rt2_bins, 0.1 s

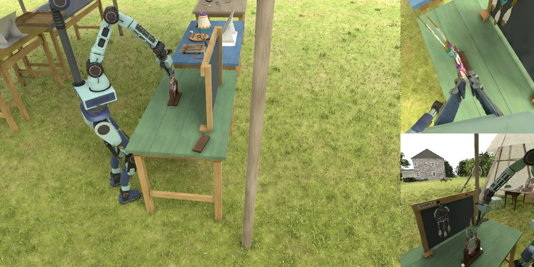R 533 -73 280, 33 25 -91, 62 -78 1, 11. Base. Camera -334 -1994 1360, 39 68 -62, 85 -52 -5

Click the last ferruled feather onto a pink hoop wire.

0 128 129 130 128 128 128 255 128 128 128
